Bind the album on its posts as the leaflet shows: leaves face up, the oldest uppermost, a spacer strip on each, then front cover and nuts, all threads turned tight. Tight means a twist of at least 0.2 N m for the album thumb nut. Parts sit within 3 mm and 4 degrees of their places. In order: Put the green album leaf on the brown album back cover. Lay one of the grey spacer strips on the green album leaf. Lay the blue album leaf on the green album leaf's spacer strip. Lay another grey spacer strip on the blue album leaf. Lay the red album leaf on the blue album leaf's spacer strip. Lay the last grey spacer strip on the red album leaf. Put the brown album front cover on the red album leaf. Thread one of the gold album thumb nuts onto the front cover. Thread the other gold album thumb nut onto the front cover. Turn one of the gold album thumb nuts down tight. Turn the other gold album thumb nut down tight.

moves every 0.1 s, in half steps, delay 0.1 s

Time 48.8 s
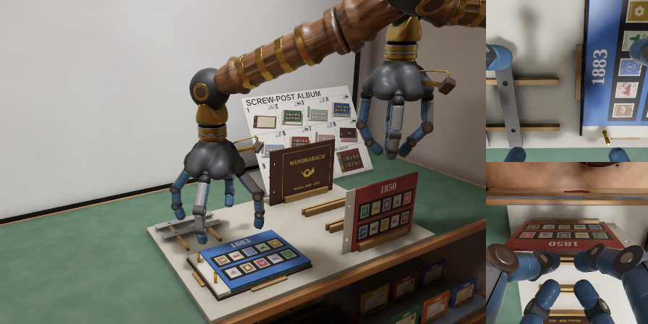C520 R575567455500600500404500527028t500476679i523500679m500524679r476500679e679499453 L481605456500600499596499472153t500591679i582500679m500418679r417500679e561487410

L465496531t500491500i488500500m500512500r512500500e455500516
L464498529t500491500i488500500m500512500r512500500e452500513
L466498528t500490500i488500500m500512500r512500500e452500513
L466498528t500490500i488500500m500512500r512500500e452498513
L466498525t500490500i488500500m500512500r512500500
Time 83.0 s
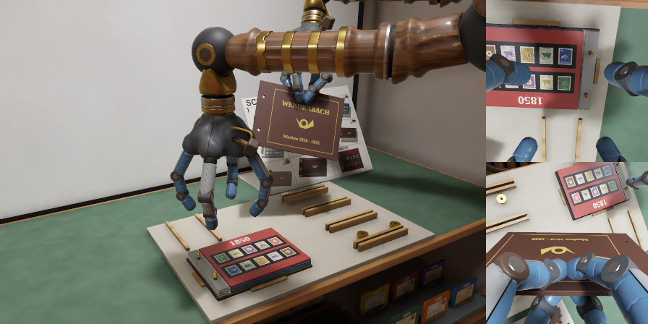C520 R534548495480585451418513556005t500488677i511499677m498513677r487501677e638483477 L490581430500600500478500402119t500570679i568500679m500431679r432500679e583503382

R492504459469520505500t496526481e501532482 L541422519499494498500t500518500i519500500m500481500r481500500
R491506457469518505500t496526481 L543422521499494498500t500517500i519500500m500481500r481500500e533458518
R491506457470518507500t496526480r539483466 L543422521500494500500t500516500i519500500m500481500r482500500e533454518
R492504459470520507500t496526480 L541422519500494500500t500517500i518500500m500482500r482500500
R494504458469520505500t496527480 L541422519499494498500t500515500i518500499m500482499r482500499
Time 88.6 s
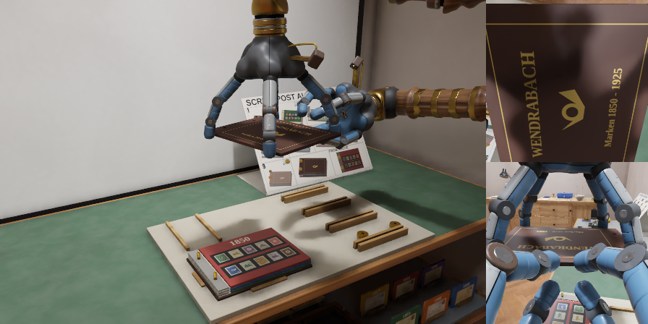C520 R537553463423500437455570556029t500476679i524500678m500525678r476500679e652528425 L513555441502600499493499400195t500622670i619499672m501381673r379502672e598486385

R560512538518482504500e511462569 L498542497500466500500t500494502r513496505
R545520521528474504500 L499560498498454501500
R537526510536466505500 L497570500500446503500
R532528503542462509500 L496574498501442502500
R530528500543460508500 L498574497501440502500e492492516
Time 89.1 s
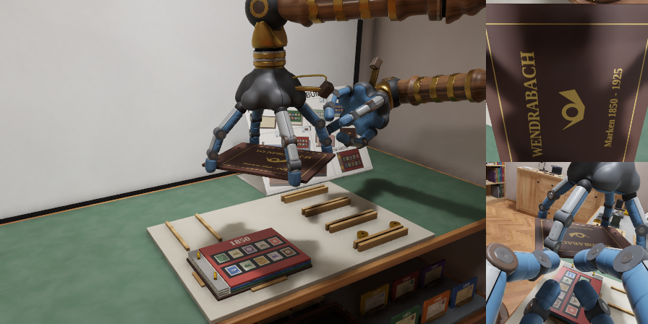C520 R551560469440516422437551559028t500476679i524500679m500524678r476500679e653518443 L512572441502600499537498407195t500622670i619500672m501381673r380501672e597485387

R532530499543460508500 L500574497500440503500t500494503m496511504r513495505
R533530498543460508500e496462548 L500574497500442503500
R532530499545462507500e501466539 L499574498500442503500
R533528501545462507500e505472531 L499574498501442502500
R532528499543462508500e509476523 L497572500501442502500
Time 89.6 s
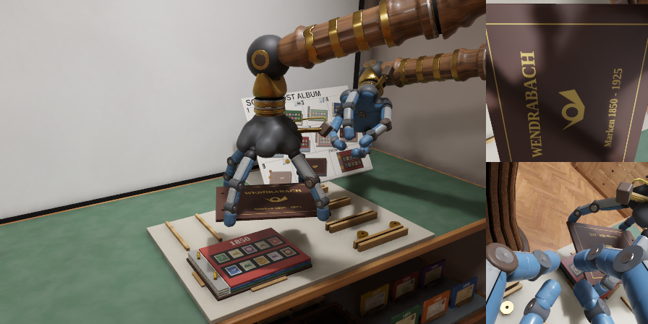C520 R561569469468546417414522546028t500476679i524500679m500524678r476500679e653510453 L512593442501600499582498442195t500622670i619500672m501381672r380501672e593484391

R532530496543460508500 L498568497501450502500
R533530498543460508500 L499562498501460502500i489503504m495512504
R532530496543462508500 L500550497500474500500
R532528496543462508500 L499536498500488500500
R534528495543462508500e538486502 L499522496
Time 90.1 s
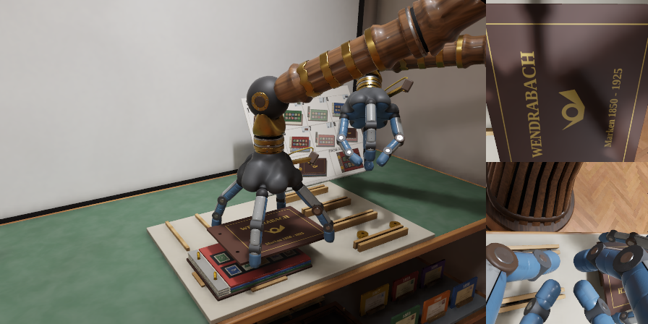C520 R571579470490575435401501516028t500476679i524500679m500524678r476500679e660507454 L512609442501600498596499472195t500622670i619500672m501381672r379501672e587487394

R534530495543462508500 L499512496
R534530495543462508500 L500506497
R534530495543462508500 L499502498
R534530495543462508500
R534532495543462508500 Li489504504m494512505
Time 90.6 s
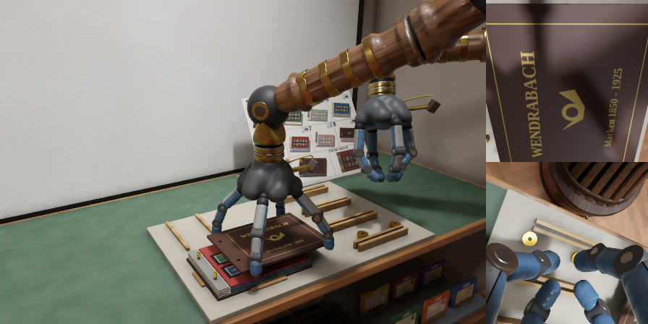C520 R581589470502595469403495478028t500476679i524500679m500524678r476500679e674504451 L511612442501600498596499472195t500622670i619500672m501381672r379501672e587488394

R534530495542464509500
R532528496538468507500
R524520495529476506500
R515512494518484504500
R508506497508492501500
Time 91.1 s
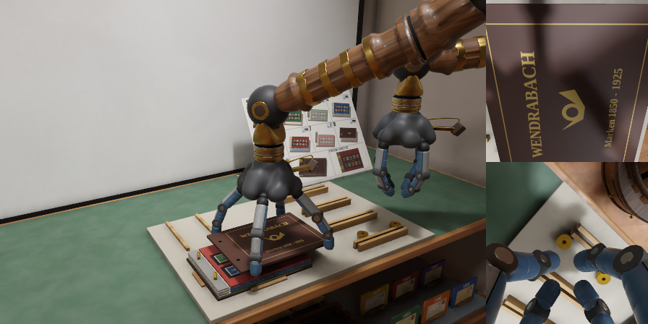C520 R589596471500600499412499452028t500476679i524500679m500524678r476500679e686500446 L511612442501600499596499472195t500622670i619500672m501381672r379501672e586488394

hold
hold
hold
Ri501500500m500500501r499500501 Lt500495502i489504505m494512505r514494505
Rt500488505i517500506m500512505r483500506
Rt500460509i560500508m500540509r446500509
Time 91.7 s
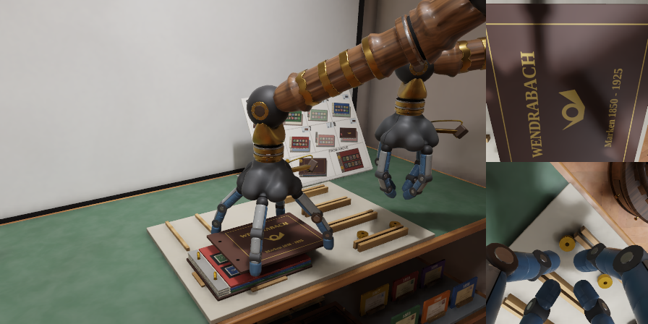C520 R589597471500600500413500451029t500476679i524500679m500525679r476500679e687500446 L511612442501600499596499472195t500623670i619500672m501381672r379501672e586489394

Rt500441506i591500496m500568504r405500494
Rt500438499i595500480m500572496r405500481
Rt500450492i563500478m500551492r434500476
Rt500470492i530500485r468500482
Ri515500489m500510496r485500490
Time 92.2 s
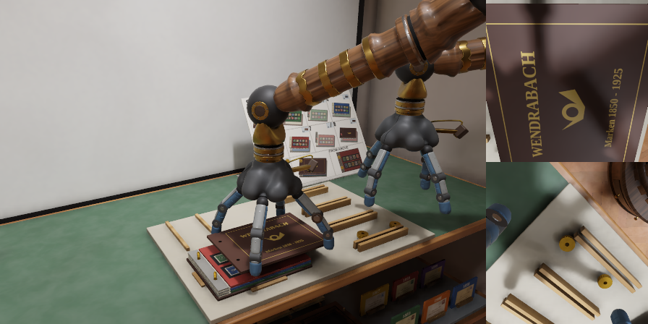C520 R589597471500600500413500451193t500394681i635500667m500606681r366500667e686500446 L511612442501600499596499472195t500623670i619500672m501381673r379501671e586489394

Rr488500491
Rt500499500
Rt500507500i508500493m500498500
Rt500514500m500492500 L494498495
R500502497m500488500 L487498489
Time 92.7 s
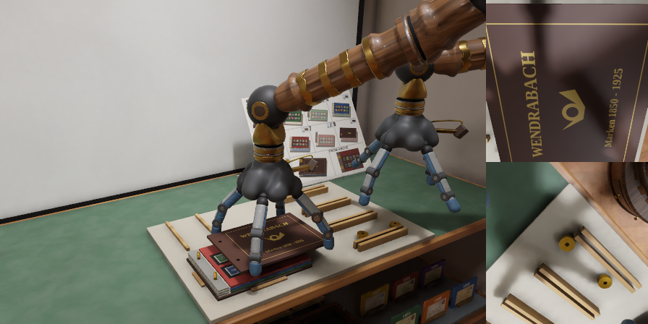C520 R589597471500600500413500451195t500394679i640500663m500608679r355500658e686500446 L511612442501600499596499472195t500623670i619500672m501381673r379501671e586489394

R498506497t500509500m500489500 L477498485501498502500
R498506497t500505500m500489500 L469498481t501495502i489504504m493512505r514494506
R499506498t500505500m500489500 L466500478e482504509
R500508497t500505500m500489500 L467500479502500499500
R500510497t500506500m500489500 L475498486
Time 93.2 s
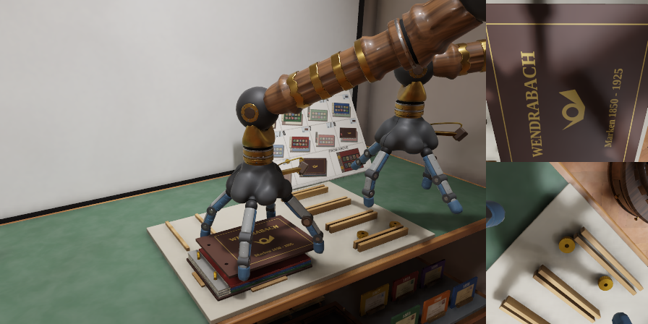C520 R589599471500600500413500451163t500408679i643500660m500590679r354500658e686501445 L504612438500600499596500473195t500623670i619500672m500381673r379501671e583490395

R500510497t500507500m500489500 L483498487
R500508497t500507500m500489500 L491498492
R500508497t500507500m500489500 L494502495
R499508498t500508500m500488500 L498504497
R499508498t500508500m500488500 L499508498
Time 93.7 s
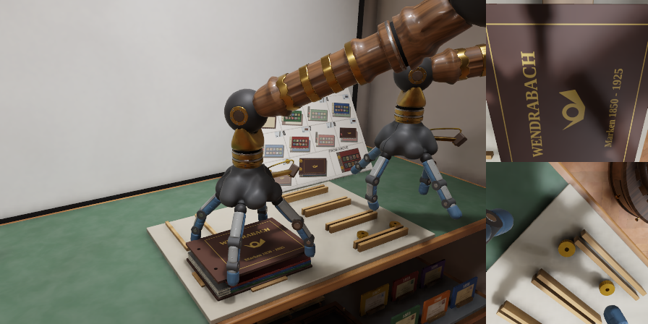C520 R589602471500600500413500451136t500418679i643500660m500574679r354500658e685502445 L501613436501600500596499473195t500623670i619500672m500381673r379501672e581491395

R500508497t500508500m500488500 L499512498
R500508497t500508500m500488500 L499514496
Rt500508500m500488500 L500510497
R499502498t500511500m500488500 L500506497
Rt500512500m500487500 L500502497
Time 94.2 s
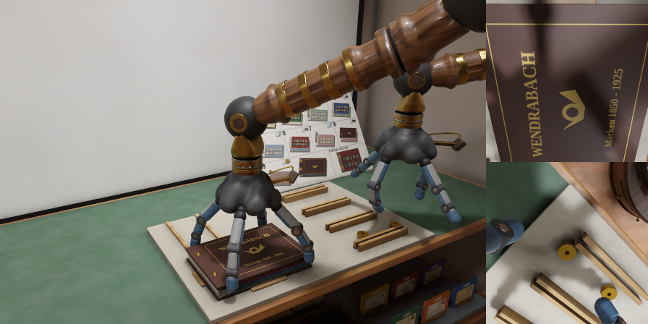C520 R589604471500600500413500451106t500431679i643500660m500556679r354500658e685502445 L501616436500600499596499473195t500623670i619500672m500381673r379501672e580493395

Rt500512500m500487500 L499500498
R499498496t500512500m500487500
Rt500513500m500487500
Rt500513500m500487500
Rt500513500m500489500
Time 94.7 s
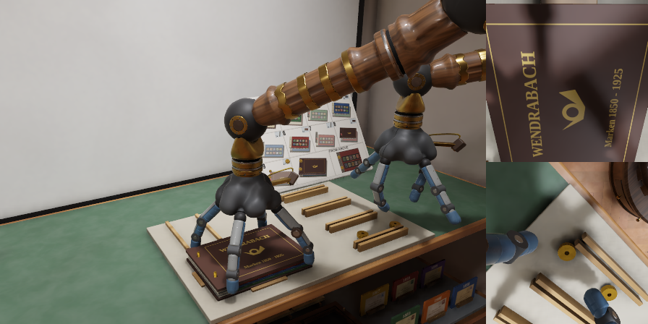C520 R589604471500600500413500451064t500453679i643500660m500536680r354500658e685502445 L501616436501600499596499473195t500623670i619500672m500381673r379501672e580493395

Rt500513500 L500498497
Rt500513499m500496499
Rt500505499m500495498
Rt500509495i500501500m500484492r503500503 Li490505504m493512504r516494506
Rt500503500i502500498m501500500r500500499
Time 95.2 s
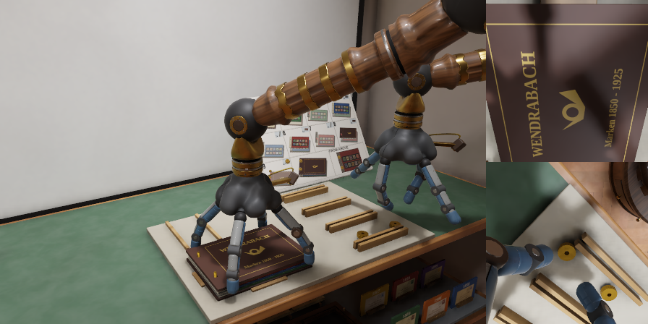C520 R589604471500600500413500451040t500467678i643500660m500527678r354500658e685502445 L501616436501600500596499473195t500623670i619500672m500381673r379501672e580493395

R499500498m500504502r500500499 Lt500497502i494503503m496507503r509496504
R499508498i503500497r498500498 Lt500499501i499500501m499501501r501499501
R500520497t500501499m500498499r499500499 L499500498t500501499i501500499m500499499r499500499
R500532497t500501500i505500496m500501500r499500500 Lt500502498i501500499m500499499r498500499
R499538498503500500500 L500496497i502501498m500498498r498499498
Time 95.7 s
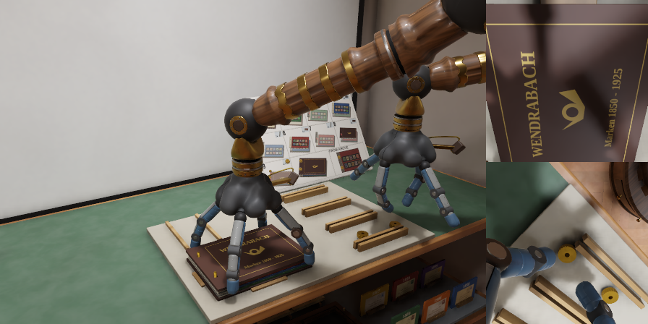C520 R589608471500600500413500451035t500471678i642500661m500526678r354500657e683504444 L501617436501600499596499473195t500624669i621499672m501380672r378502671e580493395

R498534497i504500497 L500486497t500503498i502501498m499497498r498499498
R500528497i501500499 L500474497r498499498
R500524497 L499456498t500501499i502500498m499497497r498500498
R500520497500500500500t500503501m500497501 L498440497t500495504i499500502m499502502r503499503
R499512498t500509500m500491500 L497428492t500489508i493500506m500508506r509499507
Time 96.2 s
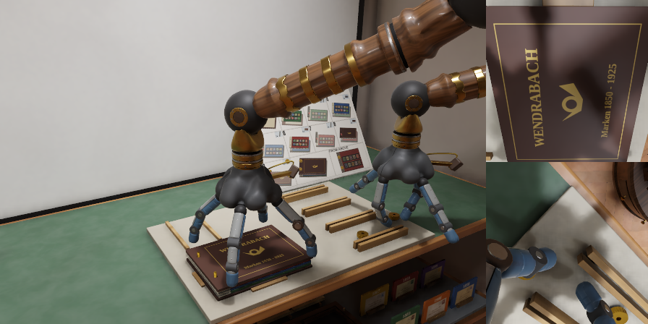C520 R589616471500600500413500451037t500471678i645500659m500528678r354500657e681506443 L501609436500600500596500473195t500627667i623500669m500377669r375501668e584489395

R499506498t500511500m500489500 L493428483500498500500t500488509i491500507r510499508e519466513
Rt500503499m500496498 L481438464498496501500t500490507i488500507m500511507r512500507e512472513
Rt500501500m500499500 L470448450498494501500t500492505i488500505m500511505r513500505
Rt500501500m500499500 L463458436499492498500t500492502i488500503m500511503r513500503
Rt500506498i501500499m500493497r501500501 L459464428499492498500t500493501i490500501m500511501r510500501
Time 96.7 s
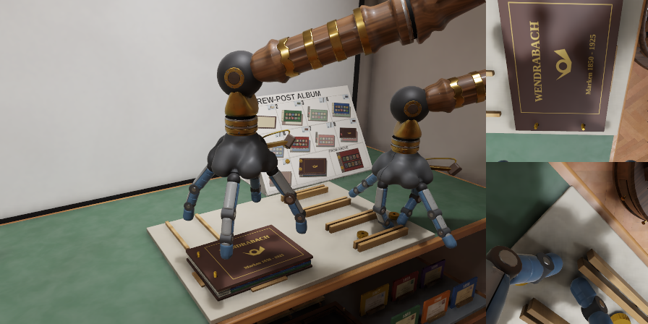C520 R589618471500600500413500451021t500479679i644500659m500520678r354500657e681507443 L496592428500600500597500476195t500611678i610500678m500390678r391500678e587483397

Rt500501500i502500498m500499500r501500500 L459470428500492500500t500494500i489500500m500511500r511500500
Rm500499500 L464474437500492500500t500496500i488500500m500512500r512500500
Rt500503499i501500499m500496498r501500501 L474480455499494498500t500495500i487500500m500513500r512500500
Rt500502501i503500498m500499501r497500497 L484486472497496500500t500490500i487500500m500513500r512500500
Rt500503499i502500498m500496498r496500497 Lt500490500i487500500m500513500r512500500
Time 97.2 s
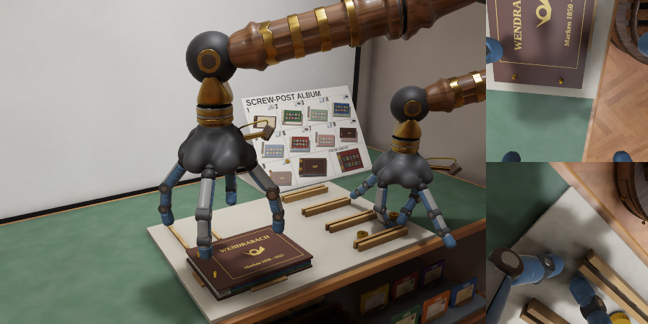C520 R589618471500600500413500451011t500484678i643500660m500515677r358500661e681507443 L487585412500600500599500483169t500599679i589500679m500411679r410500679e585485398

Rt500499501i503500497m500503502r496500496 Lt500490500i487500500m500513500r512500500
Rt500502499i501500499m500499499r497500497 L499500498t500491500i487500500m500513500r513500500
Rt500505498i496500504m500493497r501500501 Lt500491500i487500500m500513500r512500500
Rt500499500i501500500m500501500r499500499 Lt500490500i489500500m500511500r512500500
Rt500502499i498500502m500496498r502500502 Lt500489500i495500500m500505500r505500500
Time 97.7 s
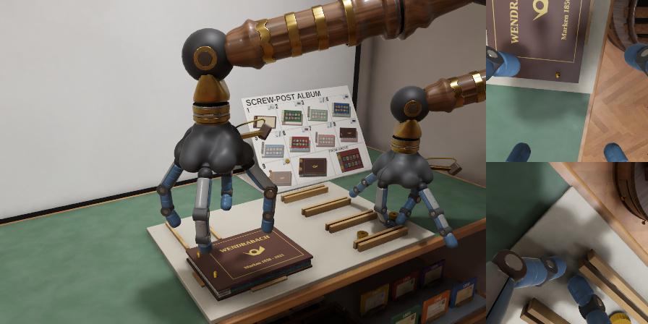C520 R589618471500600500413500451006t500487677i644500659m500512676r355500659e681507443 L486585412500600499599500483137t500585679i572500679m500428679r427500679e585485398

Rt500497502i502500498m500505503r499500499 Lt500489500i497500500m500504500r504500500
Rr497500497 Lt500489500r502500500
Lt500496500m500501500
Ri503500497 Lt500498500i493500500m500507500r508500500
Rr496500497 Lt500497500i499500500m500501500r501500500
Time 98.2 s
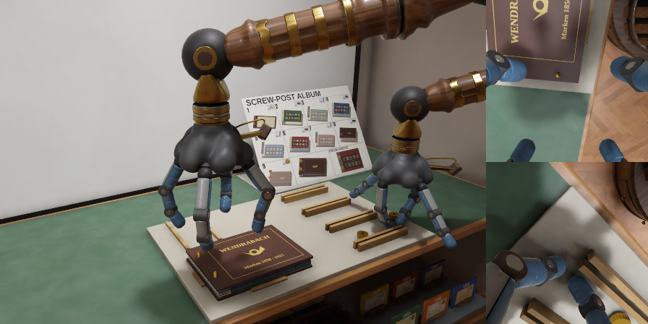C520 R589618471500600500413500451012t500484679i643500660m500516679r357500660e681507443 L486585412500600499599500483118t500571679i567500679m500433679r434500679e585485398

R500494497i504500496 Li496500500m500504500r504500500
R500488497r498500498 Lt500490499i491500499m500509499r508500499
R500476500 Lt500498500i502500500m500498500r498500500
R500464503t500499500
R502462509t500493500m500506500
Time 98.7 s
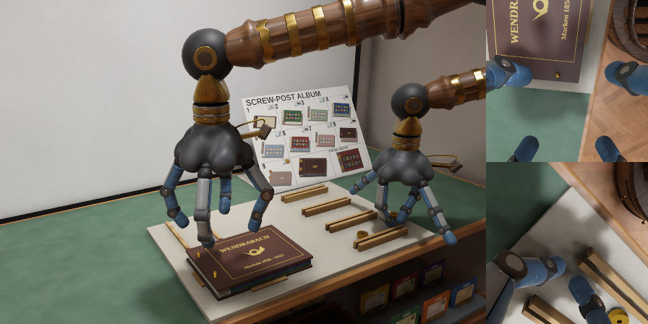C520 R589614471500600501413500451013t500484679i643500660m500516679r354500657e682505444 L486585412500600499599500483106t500565679i562500678m500439678r438500678e585485398

R506468518t500488500m500512500
R507476527
R507482530 Lm500499500r499500500
R510488530
R510488530
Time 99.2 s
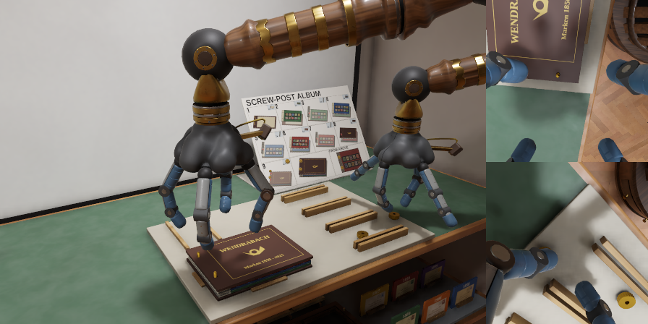C520 R591608478500600500413500451036t500472679i643500660m500527678r354500658e684501447 L486585412500600499599500483113t500567679i566500679m500434679r434500679e585485398

R508490524
R505494516
R502496509
R501496502
hold
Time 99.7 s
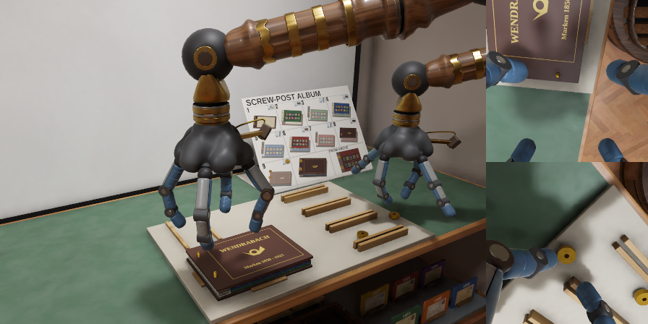C520 R592606483500600500413500451036t500472679i643500660m500528679r354500658e684500448 L486585412500600499599500483113t500567679i566500679m500434679r434500679e585485398

hold
hold
R498506497
R498516497
R499524498
R499530498
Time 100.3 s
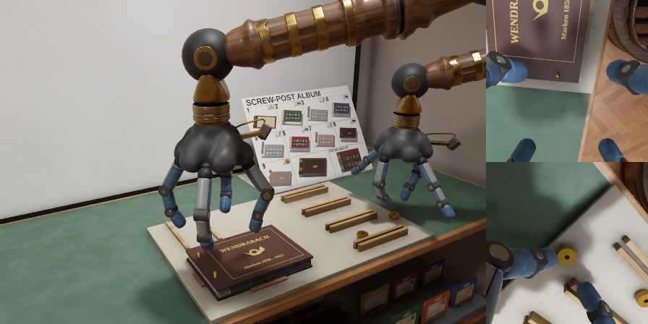C520 R592610483500600500413500451036t500472679i643500660m500528679r354500658e683501448 L486585412500600499599500483113t500567679i566500679m500434679r434500679e585485398

R499528496
R500524497
R500522497
R500520497t500503500i503500497m500498500
R498512497t500508500m500492500
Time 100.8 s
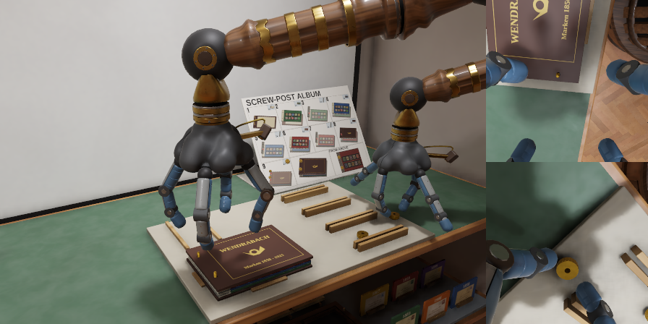C520 R592616483500600500413500451036t500472679i643500660m500528679r354500658e680504446 L486585412500600499599500483113t500567679i566500679m500434679r434500679e585485398

R499506498t500511500m500489500
Rt500503499i503500497m500495498r501500501
R500500497t500501500m500498500r500500499
Rt500503498m500495497r501500501
Rt500509496i501500499m500488495r505500504
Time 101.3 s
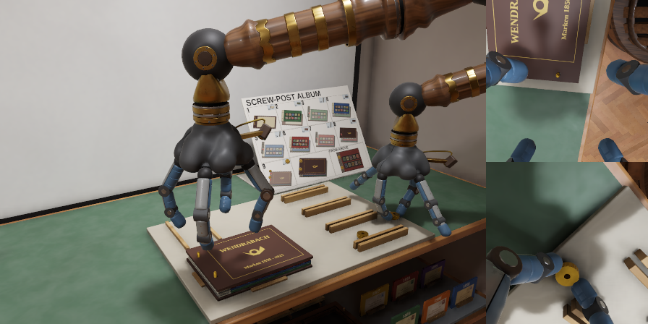C520 R592618483500600500413500451022t500479679i642500661m500521678r355500658e680504446 L486585412500600499599500483113t500567679i566500679m500434679r434500679e585485398

Rt500513494i497500503m500482491r507500506
Rt500512494i493500505m500483491r508500506
Ri492500506r508500506
Ri493500505r508500506
R499496498i492500505r508500505 L498498494
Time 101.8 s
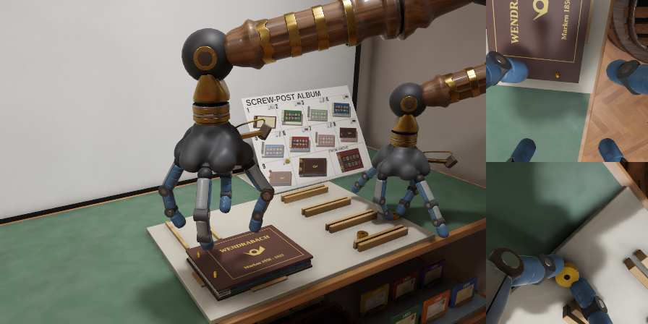C520 R592618483500600500413500451018t500482678i634500667m500519678r364500665e680504446 L486585412500600499599500483113t500567679i566500679m500434679r434500679e585485398

R499490498i493500505r508500505 L494494485502498499500
R500482497i494500504r508500505 L484488472502496499500
R500464497i495500503r508500505 L472478451500494500500
R495448496500498500500i500500499r509500505 L463470433500492500500
R477444489500486500500i500500499r508500504 L456464423500492500500
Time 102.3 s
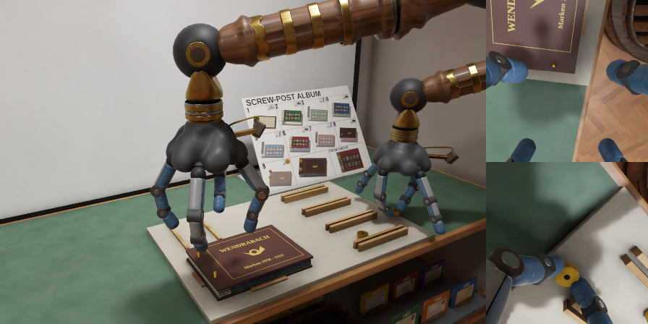C520 R592612483500600501413500451018t500482678i624500674m500519678r376500673e682502447 L482581405500600500599500486113t500567679i566500679m500434679r434500679e581486400

R457450479499474498500i498500501r506500503 L453464420500490500500
R435466469499460498500i494500503r504500502 L452464418500490500500
R414482461500448500500i493500504r503500501 L453464420500490500500
R406490457500442500500 L453464420500490500500
R405490456500440500500 L452464418500490500500
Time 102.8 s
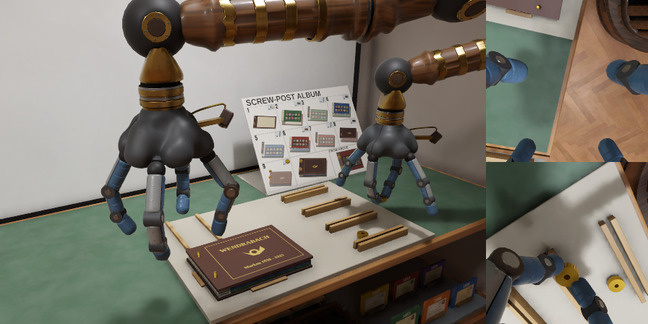C520 R576603476500600500435500424018t500482678i620500676m500519678r384500677e670497459 L469571384500600500600500496113t500567679i566500679m500434679r434500679e569491403

R404490454500440500500 L454462417499490498500
R402492455500440500500 L455462419499490498500
R404492457500440500500 L456466423500490500500
R405492456500440503500 L459470428500492500500
R405492456500440503500 L468476444500494500500
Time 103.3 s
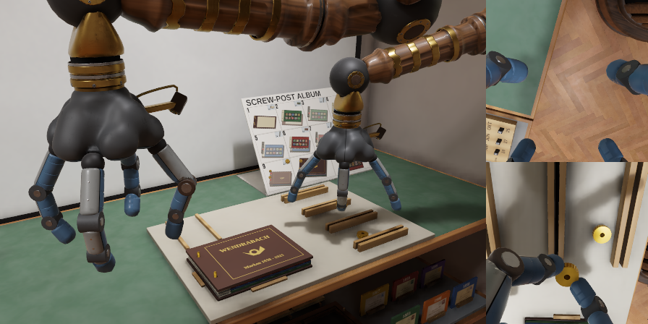C520 R549602465501600500487500401018t500482678i618500677m500519678r385500677e644494470 L457561363500600500600500505113t500567679i566500679m500434679r434500679e549499404

R405490456500440500500 L480484463500496500500
R404490457500440500500 L490492480
R405492456500440503500
R405492456500440503500
R406490457501440502500
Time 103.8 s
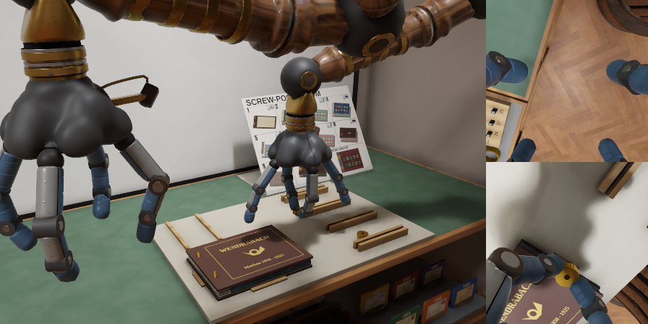C520 R523600453501600500544500410018t500482678i618500677m500519678r385500677e614489472 L453558356500600500600500507113t500567679i566500679m500434679r434500679e543501404

R405490456501440502500e389476485
R405492456500440503500e392476478
R406492457498440501500e396478470
R405492456500440500500e399482460
R406490457501440502500e401484454
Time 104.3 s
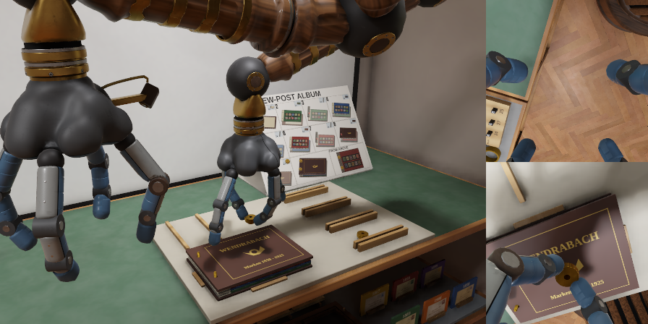C520 R496598442501600500586499449018t500482678i618500677m500519678r385500677e584482465 L453558356500600500600500507113t500567679i566500679m500434679r434500679e543501404

R410492459500442503500e410486449
R424496464500452503500e423490450
R443502473501462502500
R468508484501478502500
R488512494500492503500
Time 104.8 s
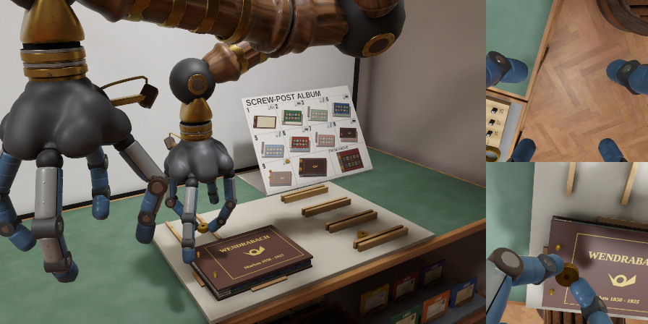C520 R475598433501600500600499493018t500482678i618500677m500519678r385500677e565480453 L452559356500600500600500507113t500567679i566500679m500434679r434500679e543501404

R499512498500498503500
R503508500
R504504499
R504502499501500502500
hold
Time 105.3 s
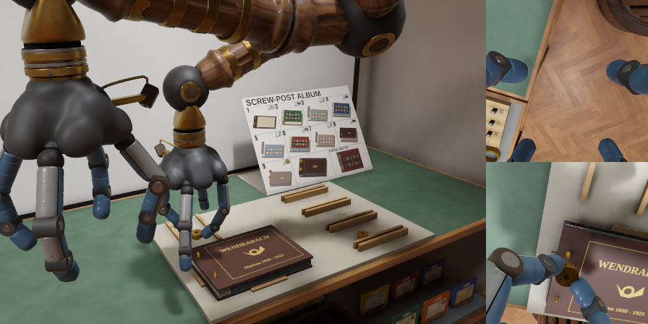C520 R474601433500600500600500495018t500482678i618500677m500519678r385500677e564482452 L453558356500600500600500507113t500567679i566500679m500434679r434500679e543501404

hold
R502498499
hold
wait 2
R506498501 L504498499
R507498502 L506498501
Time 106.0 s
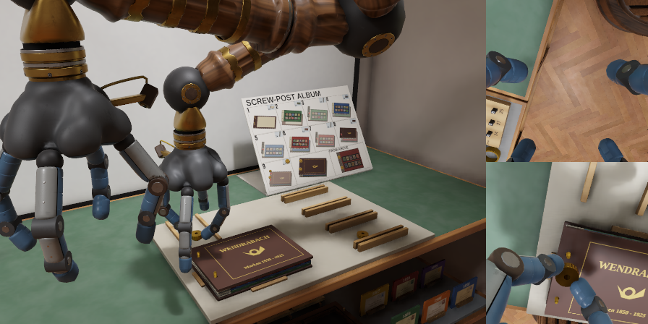C520 R474601433500600500600500495018t500482678i618500677m500519678r385500677e565482452 L453559356500600500600500507113t500567679i566500679m500434679r434500679e543501404

hold
hold
hold
R502504499
R502510499m502484491
R503518498
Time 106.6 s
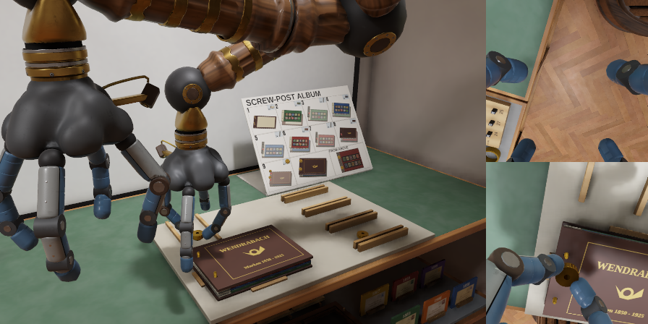C520 R475602433500600500600500495018t500482678i618500677m500519678r385500677e565483451 L453558356500600500600500507113t500567679i566500679m500434679r434500679e544501404

R502522499
R502522499503500500500
R502518499
R503514498m499484491
R503510500
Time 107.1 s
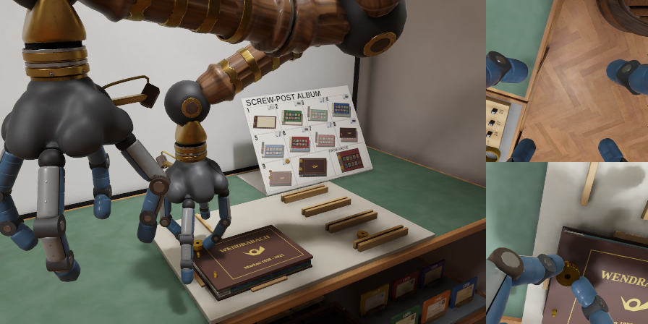C520 R475608433501600501600500495018t500482678i618500677m501519678r385500677e563486448 L453559356500600500600500507113t500567679i566500679m500434679r434500679e544501404

R503508500
R502506499
R503504498
R503502498
hold
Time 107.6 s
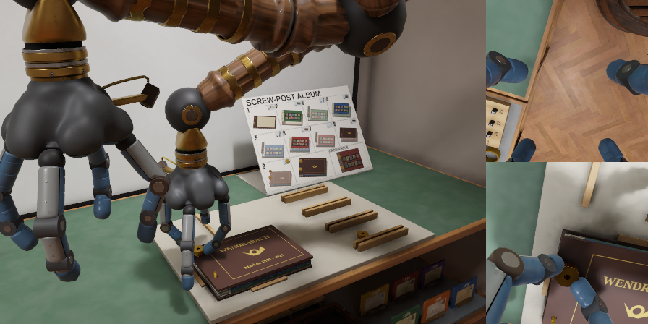C520 R475610433500600501600500495018t500482678i618500677m500519678r385500677e563487446 L453558356500600500600500507113t500567679i566500679m500434679r434500679e544501404

hold
R502500499500546500500e515534484
R502498499498590501500e533568471
R504498499500604500500e536572461
R506500501500602500500
